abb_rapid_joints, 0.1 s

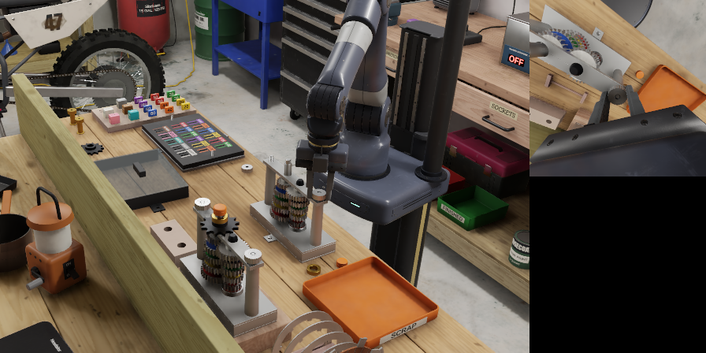R joints -26 23 91 0 66 167, 425 182 170, 0 0 -100, -63 78 0, 31. Torso joints 514. Base. Camera 1420 1095 959, -59 -65 -49, -75 66 3
MoveAbsJ [-26.3,22.7,91.2,0.2,66.2,167.3], vmax, fine, tool0;
g_MoveTo 31.1;
Set_torso [514.4];
Set_base [0.0,0.0,0.0];

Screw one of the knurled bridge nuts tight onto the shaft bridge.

MoveAbsJ [-26.3,22.6,91.1,0.1,66.4,167.3], vmax, fine, tool0;
g_MoveTo 46.1;
Set_base [-0.1,-0.1,0.0];
